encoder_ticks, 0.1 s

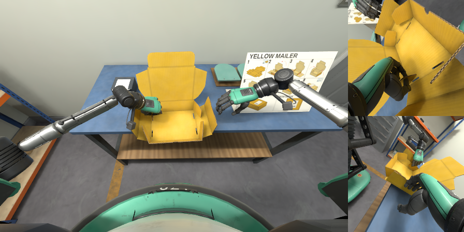R joints 36 61 -40 90 114 -74 -81, 433 -245 112, 0 21 -98, -1 98 21, 55, tips 15 12 125, 21 82 126, 4 83 125, -12 83 121, -27 85 109. L joints 41 45 -59 105 54 -55 -38, 471 104 50, 33 19 -92, -17 98 15, 0, tips 18 -37 105, 19 -52 107, 6 -45 62, -10 -43 56, -22 -41 51. Torso joints 318. Base. Head -1 52. Camera 98 -2 563, 58 -1 -82, -1 -100 0
2452,2738,1588,3072,3342,1212,1124,55,15,12,125,21,82,126,4,83,125,-12,83,121,-27,85,109,2516,2555,1375,3242,2660,1421,1615,0,18,-37,105,19,-52,107,6,-45,62,-10,-43,56,-22,-41,51,318,0,0,2048,2041,2636

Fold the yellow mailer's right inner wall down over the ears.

2420,2700,1591,3030,3381,1230,1063,56,15,12,125,21,82,126,4,83,125,-12,83,121,-28,84,110,2516,2554,1374,3237,2660,1421,1615,0,21,-53,96,22,-37,98,6,-45,63,-11,-42,56,-21,-41,51,317,0,0,2048,2041,2636
